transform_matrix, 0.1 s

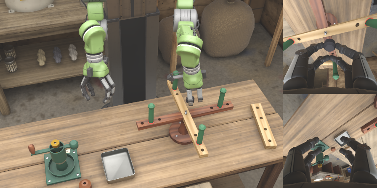R 424 -261 1002, 34 -6 -94, 58 80 16, 55, tips 19 -35 146, 18 36 147, -18 35 146, -18 -35 147. L 529 95 1003, 5 17 -98, -96 27 0, 25, tips 18 20 146, 18 -22 146, -18 -6 142, -18 6 142. Base. Camera 1383 -349 2003, -67 18 -72, 26 97 0
right matrix: -0.742 0.579 0.338 0.424 0.598 0.800 -0.056 -0.261 -0.303 0.160 -0.939 1.002; gripper: 0.055; thumb: 0.019 -0.035 0.146; index: 0.018 0.036 0.147; middle: -0.018 0.035 0.146; ring: -0.018 -0.035 0.147
left matrix: -0.270 -0.962 0.046 0.529 -0.946 0.274 0.172 0.095 -0.178 0.003 -0.984 1.003; gripper: 0.025; thumb: 0.018 0.020 0.146; index: 0.018 -0.022 0.146; middle: -0.018 -0.006 0.142; ring: -0.018 0.006 0.142
base: 0.000 0.000 0.000

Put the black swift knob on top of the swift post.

right matrix: -0.743 0.579 0.337 0.424 0.598 0.800 -0.056 -0.261 -0.302 0.160 -0.940 1.001; thumb: 0.019 -0.036 0.146; middle: -0.018 0.036 0.146; ring: -0.018 -0.036 0.147
left matrix: -0.131 -0.991 0.022 0.536 -0.970 0.133 0.204 0.089 -0.205 0.006 -0.979 0.992; gripper: 0.011; thumb: 0.018 0.003 0.140; index: 0.018 0.003 0.137; middle: -0.018 0.003 0.137; ring: -0.018 -0.003 0.138
